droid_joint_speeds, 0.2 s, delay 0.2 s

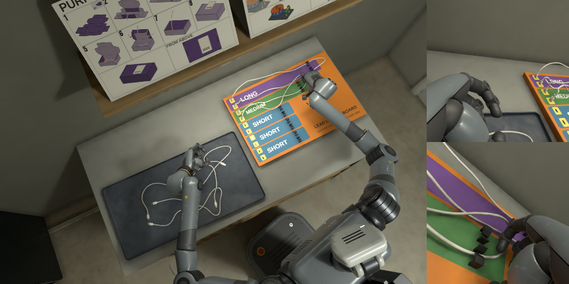R joints 14 50 -10 85 26 -64 35, 602 -522 23, -5 -9 -99, 91 -42 0, 24, tips 17 19 108, 27 75 109, 6 43 75, -13 41 67. L joints 46 54 -49 96 90 -42 45, 630 70 117, -26 -72 -64, -97 19 17, 9, tips 18 -28 107, 26 -64 109, 6 -44 74, -13 -40 67. Torso joints 649. Base. Camera 286 218 1508, 25 -14 -96, -63 -77 -5

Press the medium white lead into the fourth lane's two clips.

[0.11, 0.03, 0.01, 0.01, 0.05, -0.11, -0.02, 0.69, 0.000, 0.000, 0.000, 0.000, 0.000, 0.000, 0.000, 0.000, 0.000, 0.000, 0.000, 0.000, 0.00, 0.01, 0.00, 0.01, 0.00, 0.00, 0.00, 0.91, 0.000, 0.000, 0.000, 0.000, 0.000, 0.000, 0.000, 0.000, 0.000, 0.000, 0.000, 0.000, 0.000, 0.000, 0.000, 0.00]
